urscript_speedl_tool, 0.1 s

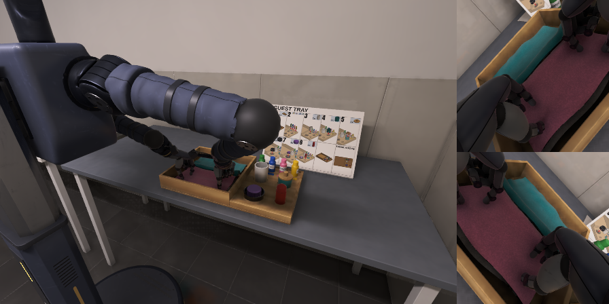R -42 494 740, -5 100 2, 8 -1 100, 17, tips 15 25 125, 15 69 125, 6 44 75, -10 40 66, -21 39 60. L -189 495 807, 5 100 -3, -70 2 -72, 17, tips 15 -24 125, 15 -69 125, 6 -44 74, -10 -40 66, -22 -39 60. Base. Camera 534, -1 43 90, 100 2 0

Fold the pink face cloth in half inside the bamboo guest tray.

speedl(in_tool([-0.001, 0.000, 0.012, 0.00, 0.00, 0.00]), a=5) # right
rq_move(209) # right
set_thumb([0.000, 0.000, 0.000]) # right
set_index([0.000, 0.000, 0.000]) # right
set_middle([0.000, 0.000, 0.000]) # right
set_ring([0.000, 0.000, 0.000]) # right
set_little([0.000, 0.000, 0.000]) # right
speedl(in_tool([0.002, 0.001, 0.010, 0.00, 0.00, 0.00]), a=5) # left
rq_move(209) # left
set_thumb([0.000, 0.000, 0.000]) # left
set_index([0.000, 0.000, 0.000]) # left
set_middle([0.000, 0.000, 0.000]) # left
set_ring([0.000, 0.000, 0.000]) # left
set_little([0.000, 0.000, 0.000]) # left
set_base([0.000, 0.000, 0.00])
